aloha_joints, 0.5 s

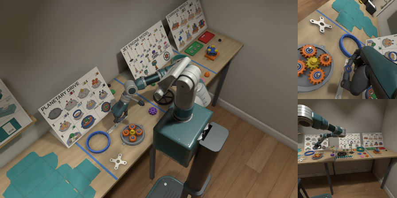R joints 53 51 -78 106 83 -48 -33, 451 -68 85, 0 0 -100, 20 98 0, 7, tips 17 32 106, 18 64 108, 7 45 63, -10 42 56, -22 42 51. Torso joints 828. Base. Camera -150 525 1351, 34 -51 -79, -83 -56 0
[0.929, 0.885, -1.355, 1.842, 1.447, -0.832, -0.578, 0.08, 0.017, 0.032, 0.106, 0.018, 0.064, 0.108, 0.007, 0.045, 0.063, -0.010, 0.042, 0.056, -0.022, 0.042, 0.051, 0.828, 0.000, 0.000, 0.000]

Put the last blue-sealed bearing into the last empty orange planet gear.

[0.938, 0.718, -1.395, 1.724, 1.690, -1.126, -1.255, 0.00, 0.018, 0.036, 0.104, 0.019, 0.059, 0.106, 0.007, 0.044, 0.063, -0.010, 0.042, 0.056, -0.022, 0.042, 0.051, 0.828, 0.000, 0.000, 0.000]
